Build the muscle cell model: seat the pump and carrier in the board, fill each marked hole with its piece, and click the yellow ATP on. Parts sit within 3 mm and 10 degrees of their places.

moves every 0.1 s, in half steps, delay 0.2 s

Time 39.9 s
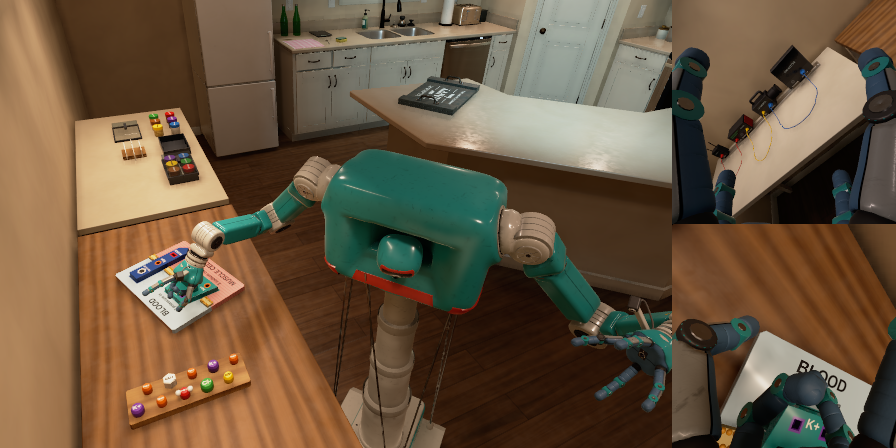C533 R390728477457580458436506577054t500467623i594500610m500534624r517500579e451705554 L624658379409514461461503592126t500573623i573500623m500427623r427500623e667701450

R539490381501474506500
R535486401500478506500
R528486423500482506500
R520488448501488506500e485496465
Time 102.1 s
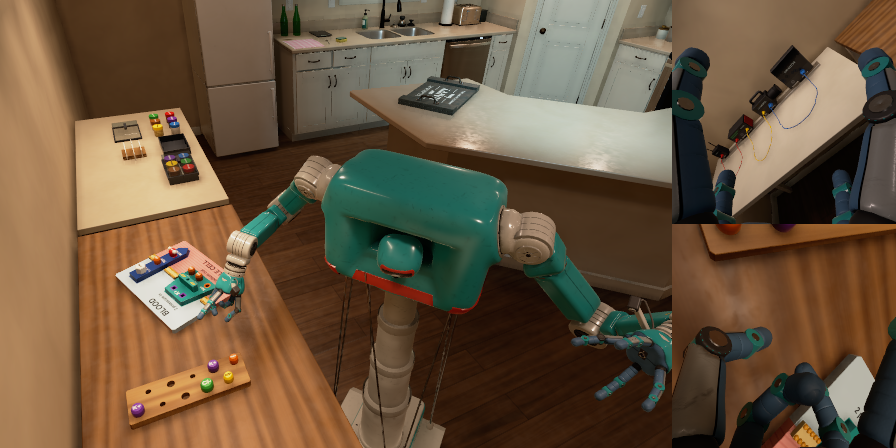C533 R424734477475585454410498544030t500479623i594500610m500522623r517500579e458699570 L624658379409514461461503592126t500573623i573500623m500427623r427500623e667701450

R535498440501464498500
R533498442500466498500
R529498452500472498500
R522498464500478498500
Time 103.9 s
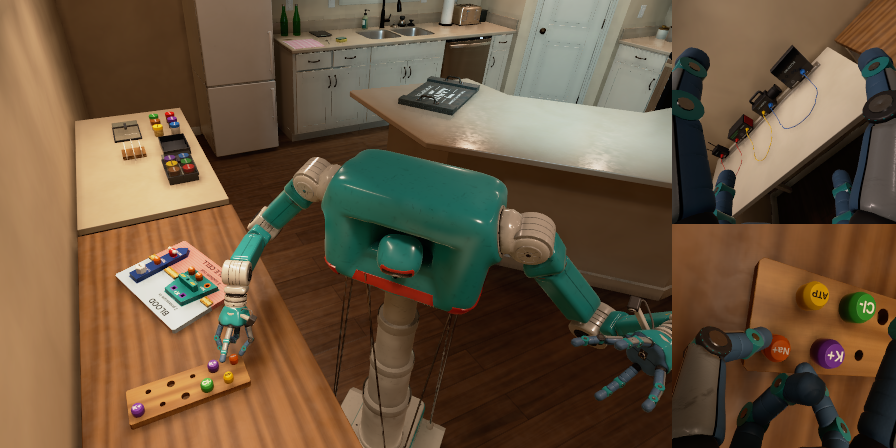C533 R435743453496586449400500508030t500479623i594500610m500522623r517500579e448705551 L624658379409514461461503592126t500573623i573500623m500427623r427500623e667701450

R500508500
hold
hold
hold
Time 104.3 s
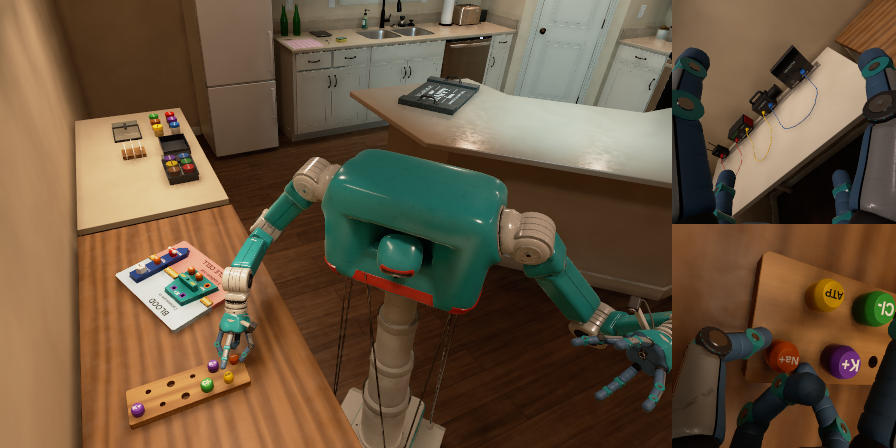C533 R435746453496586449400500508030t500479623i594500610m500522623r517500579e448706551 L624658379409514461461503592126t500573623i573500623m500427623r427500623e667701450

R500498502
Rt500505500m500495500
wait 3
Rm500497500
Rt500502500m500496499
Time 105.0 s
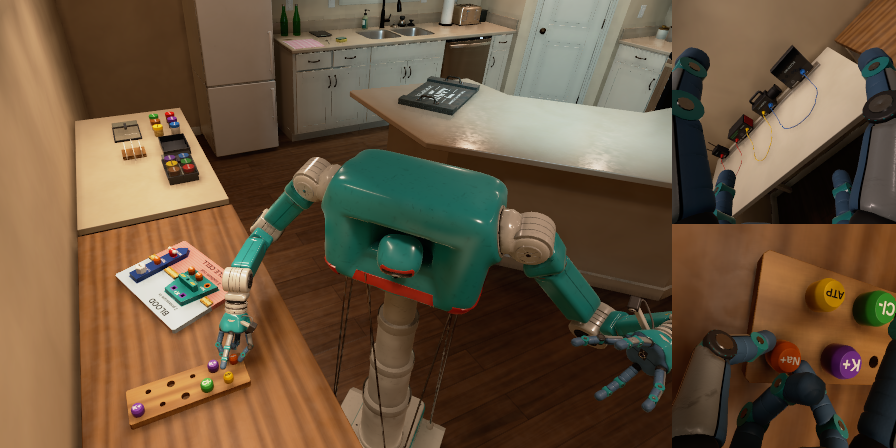C533 R435746453496586449400500508022t500483623i594500610m500518623r517500579e448706551 L624658379409514461461503592126t500573623i573500623m500427623r427500623e667701450

Rm500495499
Rt500503500m500495498
Rt500504500m500495498
R500498500t500504499
hold
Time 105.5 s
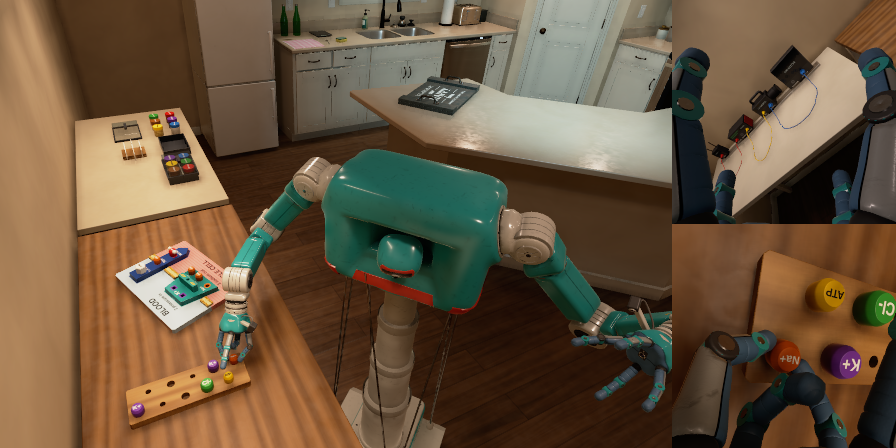C533 R435746453496586449400500508021t500483624i594500610m500517624r517500579e448706551 L624658379409514461461503592126t500573623i573500623m500427623r427500623e667701450

hold
R500474500
R499450504500502500500e480486503
R489440523500510500500
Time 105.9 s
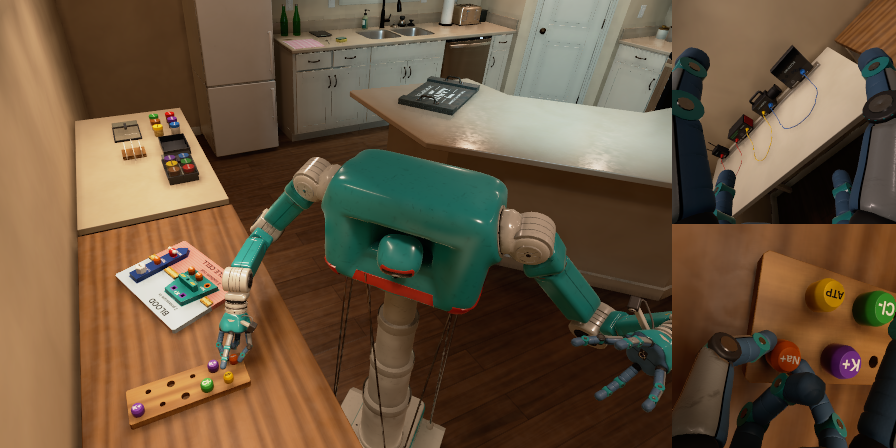C533 R435746453496586449400500508020t500483624i594500610m500517624r517500579e448705551 L624658379409514461461503592126t500573623i573500623m500427623r427500623e667701450

R480444544500522500500
R472464563500530500500
R465486575500534500500
R462496579500536500500
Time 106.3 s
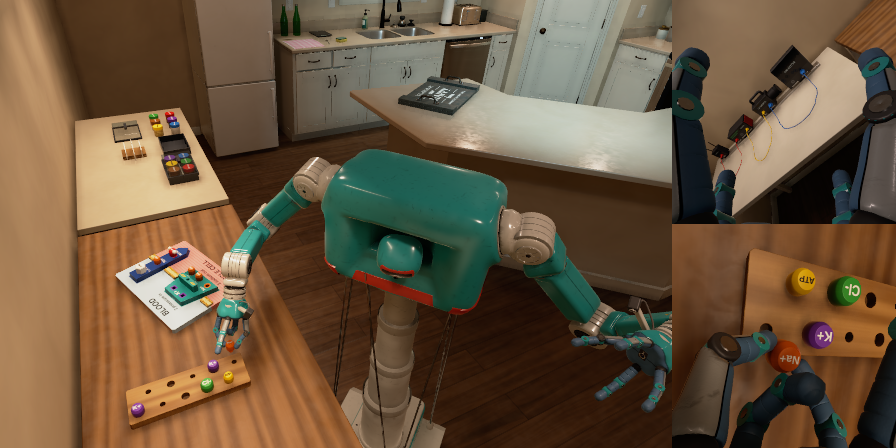C533 R431734460490586450402500519020t500483624i594500610m500517624r517500579e448701558 L624658379409514461461503592126t500573623i573500623m500427623r427500623e667701450

R463498577500538500500
R463498577500538502500
R463498577500536502500
R463498577500536500500
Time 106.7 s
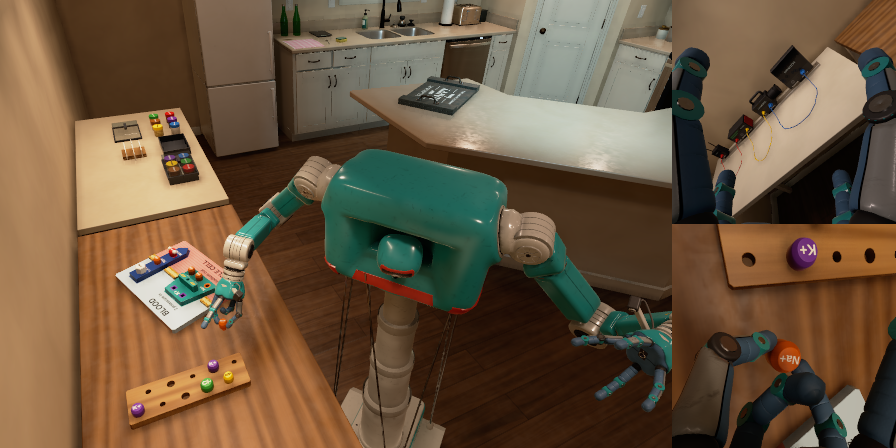C533 R423733477476586454411500546020t500483624i594500610m500517624r517500579e458699571 L624658379409514461461503592126t500573623i573500623m500427623r427500623e667701450

R463498577500538500500
R463498577500538500500
R463496575500536502500e535486524
R461498576502536501500
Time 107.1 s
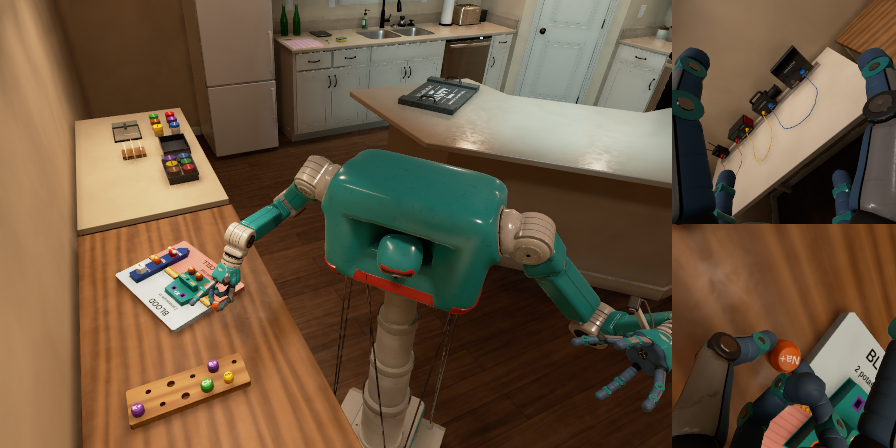C533 R416733493466586462425500566020t500483624i594500610m500517624r517500579e466697577 L624658379409514461461503592126t500573623i573500623m500427623r427500623e667701450

R462498578502538500500
R463498577500536500500
R466498572500534500500
R471496559500530500500
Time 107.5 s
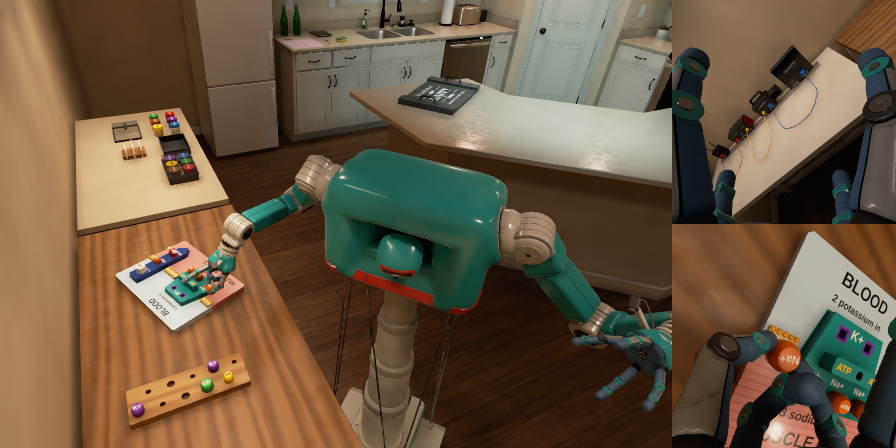C533 R406733512455586475450499587020t500483624i594500610m500517624r517500579e476694582 L624658379409514461461503592126t500573623i573500623m500427623r427500623e667701450

R478498545500522502500
R487498524500512502500
R496498507
hold
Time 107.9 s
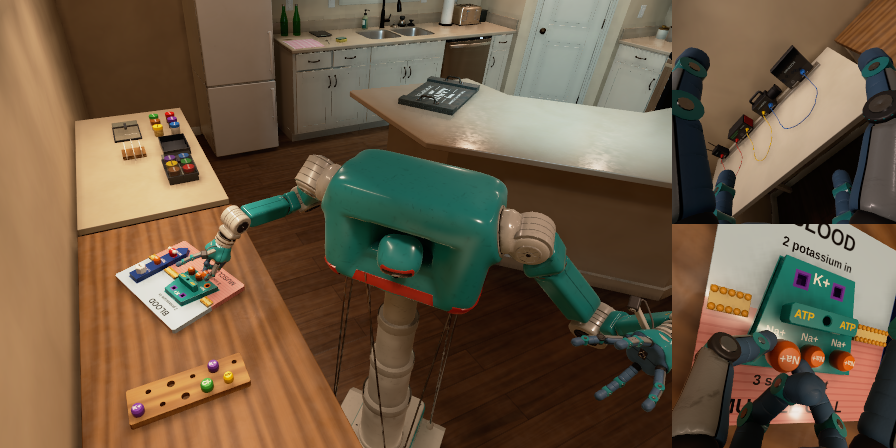C533 R400732524450585484468499595020t500483624i594500610m500517624r517500579e479695582 L624658379409514461461503592126t500573623i573500623m500427623r427500623e667701450

hold
R500508500500498498500
R500516500498496499500
R500520500496496499500
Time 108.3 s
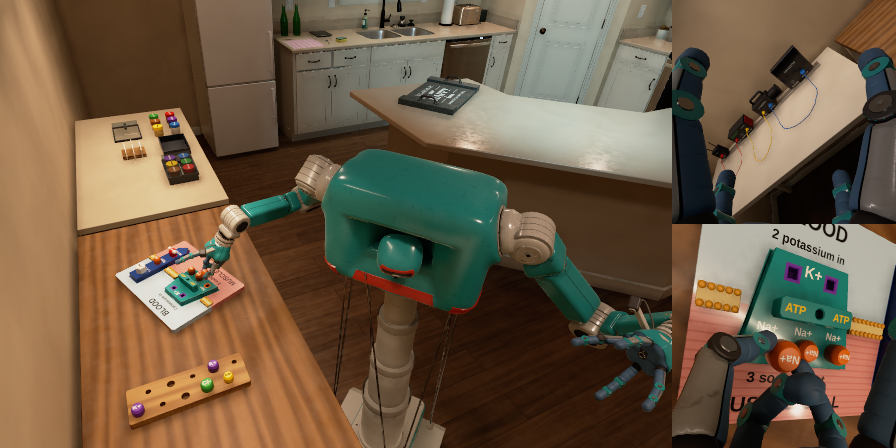C533 R400733525451586484468499595020t500483624i594500610m500517624r517500579e479695582 L624658379409514461461503592126t500573623i573500623m500427623r427500623e667701450

R500520500e504498501
R500516500
R500512500
R500510500
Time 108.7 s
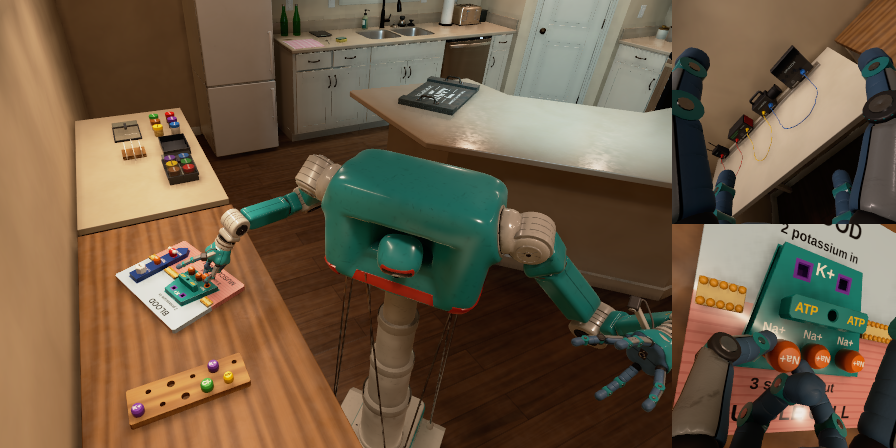C533 R400737525452586482466501594020t500483624i594500610m500517624r517500579e480695582 L624658379409514461461503592126t500573623i573500623m500427623r427500623e667701450

R500508498
R500506498
R500504500
R500502500
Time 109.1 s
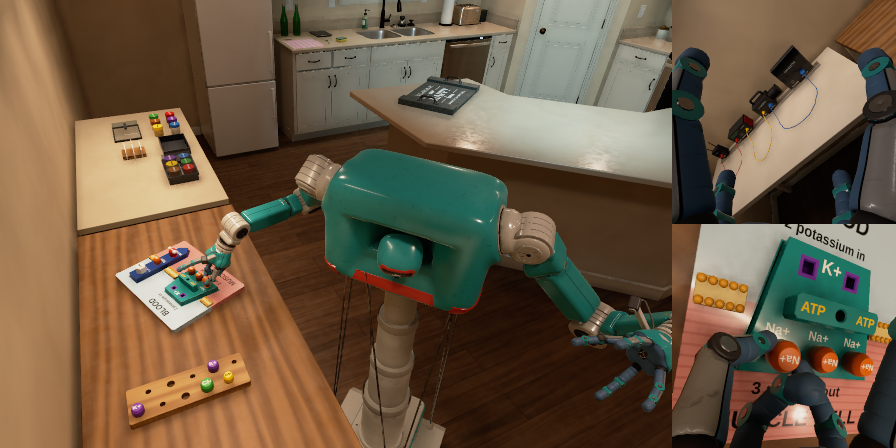C533 R400740525452586482466501594020t500483624i594500610m500517624r517500579e481696581 L624658379409514461461503592126t500573623i573500623m500427623r427500623e667701450

hold
hold
R500504500
R500508500
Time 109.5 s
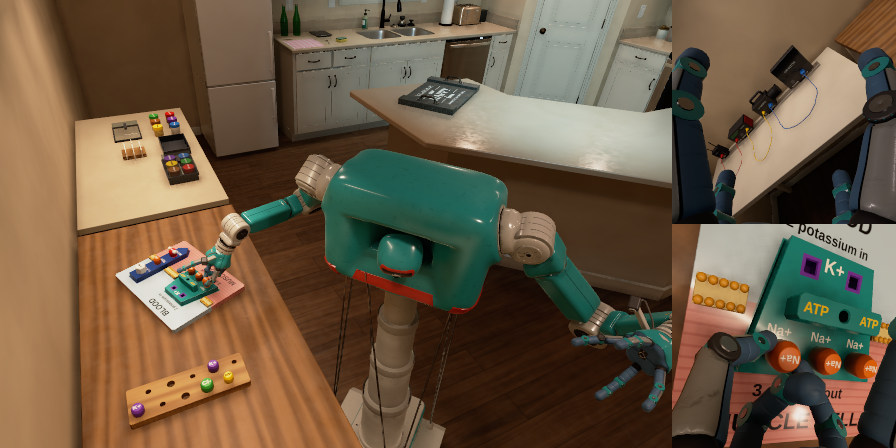C533 R400741525452586482466501594020t500483624i594500610m500517624r517500579e481696581 L624658379409514461461503592126t500573623i573500623m500427623r427500623e667701450

R500506502
hold
R500498500
hold
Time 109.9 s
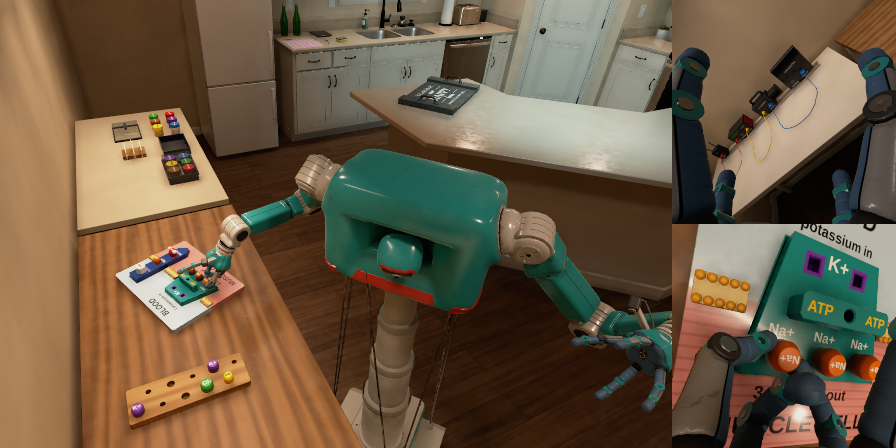C533 R400742525452586482466501594020t500483624i594500610m500517624r517500579e481696581 L624658379409514461461503592126t500573623i573500623m500427623r427500623e667701450

Rt500490500m500508500
Rt500485498m500510499
Rt500487497m500509499
Rt500492499m500507500
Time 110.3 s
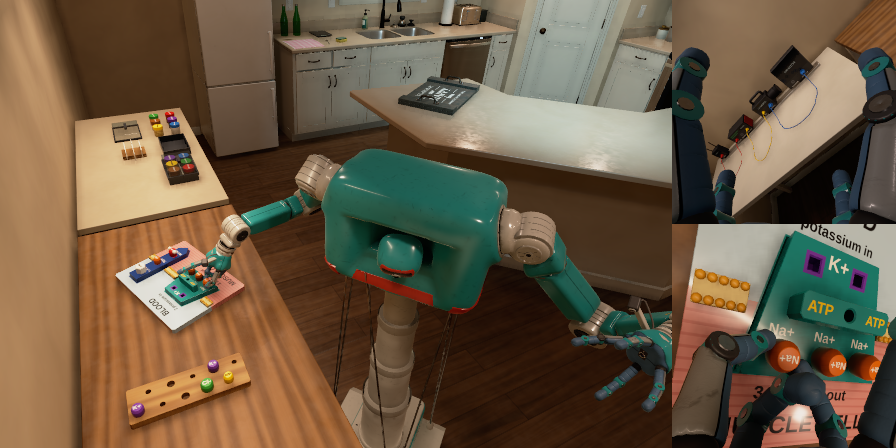C533 R400742525452586482466501594031t500477624i594500610m500521623r517500579e481696581 L624658379409514461461503592126t500573623i573500623m500427623r427500623e667701450

Rt500501501m500502501
Rt500504502m500499501
Rt500505501
hold
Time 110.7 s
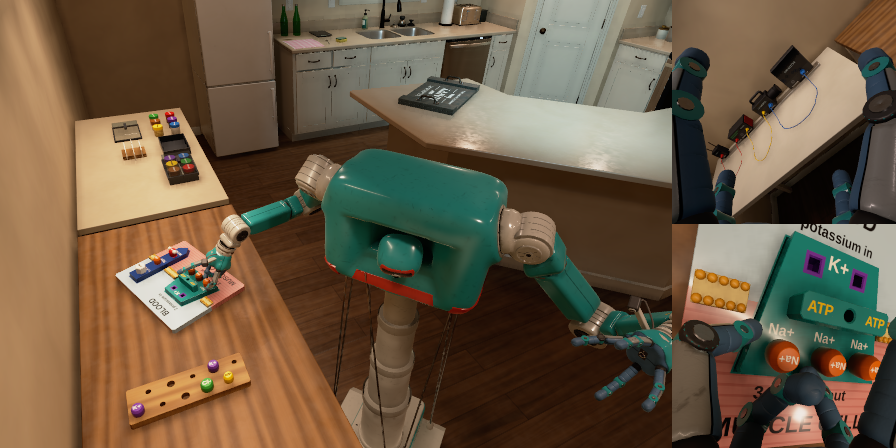C533 R400742525452586482466501594043t500470623i594500610m500527623r517500579e481696581 L624658379409514461461503592126t500573623i573500623m500427623r427500623e667701450

hold
Rt500501500
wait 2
R500476500
R501454496500498500500
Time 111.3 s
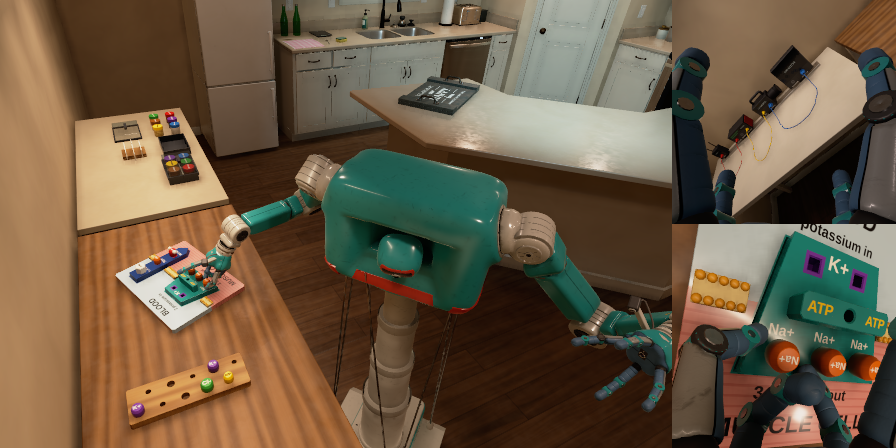C533 R400742525452586482466501594036t500475624i594500610m500525624r517500579e481696581 L624658379409514461461503592126t500573623i573500623m500427623r427500623e667701450

R506456476500486500500
R514468455502474500500
R517482442502468500500
R518494438502464500500
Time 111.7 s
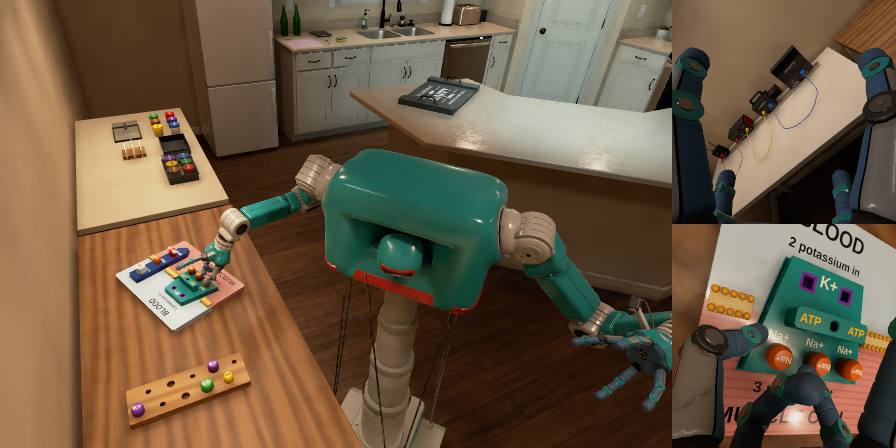C533 R402734519454586477457501590036t500475624i594500610m500525624r517500579e477694583 L624658379409514461461503592126t500573623i573500623m500427623r427500623e667701450

R517498436501464498500e455492495
R518498438501464498500e453492493
R518498438502464500500e454496489
R518498438502464500500
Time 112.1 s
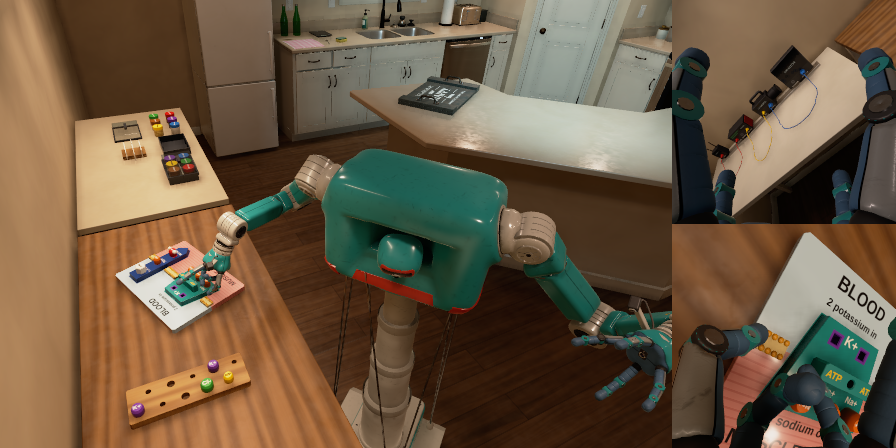C533 R405733507461587468437500578036t500475624i594500610m500525624r517500579e470693582 L624658379409514461461503592126t500573623i573500623m500427623r427500623e667701450

R518498438502466500500
R518498438502466500500
R518498438501464498500
R518498438501464498500
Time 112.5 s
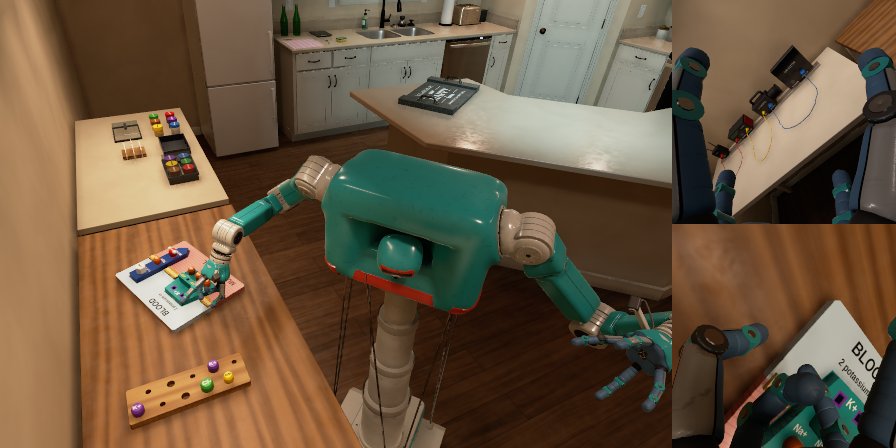C533 R410734491472587460417499555036t500475624i594500610m500525624r517500579e457692576 L624658379409514461461503592126t500573623i573500623m500427623r427500623e667701450

R518498438502464500500
R518498438502464500500
R518496438502466500500
R517496436502466500500
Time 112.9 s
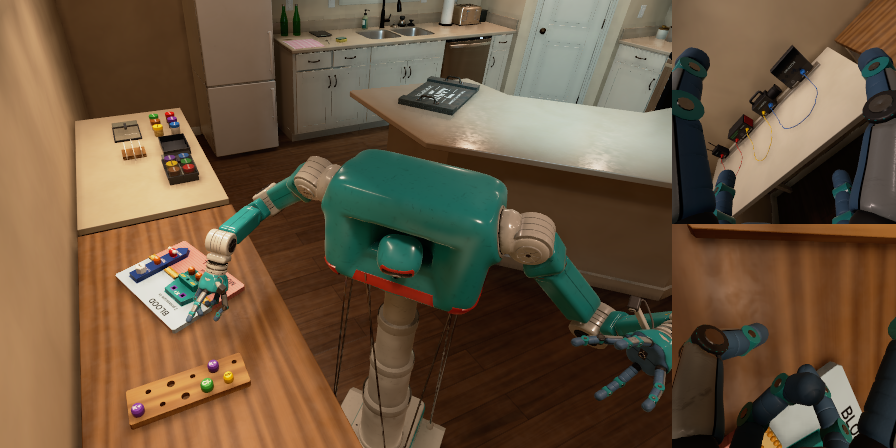C533 R414734477485588455405499530036t500475624i594500610m500525624r517500579e446692568 L624658379409514461461503592126t500573623i573500623m500427623r427500623e667701450

R517498436502464500500
R518498438501464498500
R518498438501466498500
R516496440500468500500
